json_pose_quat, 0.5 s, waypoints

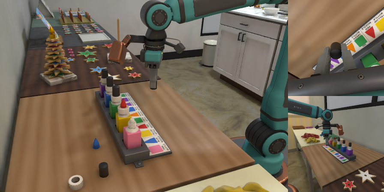R 585 50 119, 0 0 -100, 29 96 0, 23. Base. Camera 717 821 454, -11 -89 -44, -99 12 2
{"arm": {"position": [0.585, 0.050, 0.119], "rotation": [0.001, -0.144, -0.990, 0.002], "gripper": 0.023}, "base": [0.000, 0.000, 0.000]}

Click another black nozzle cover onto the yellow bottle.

{"arm": {"position": [0.675, 0.161, 0.162], "rotation": [0.002, 0.172, -0.985, -0.001], "gripper": 0.012}}
